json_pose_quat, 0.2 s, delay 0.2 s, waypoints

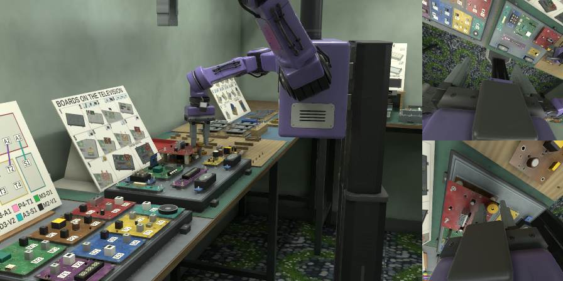R 391 -232 892, 0 0 -100, -90 -44 0, 33. L 407 196 1287, 0 0 -100, 0 -100 0, 94. Base. Camera 133 1513 1275, 12 -97 -21, -99 -13 1
{"right": {"position": [0.391, -0.232, 0.892], "rotation": [0.001, 0.850, -0.527, 0.000], "gripper": 0.033}, "left": {"position": [0.407, 0.196, 1.287], "rotation": [0.000, 1.000, 0.000, 0.000], "gripper": 0.094}, "base": [0.000, 0.000, 0.000]}

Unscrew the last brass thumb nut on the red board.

{"right": {"rotation": [0.001, 0.864, -0.504, 0.000], "gripper": 0.000}, "left": {"position": [0.406, 0.196, 1.286]}}
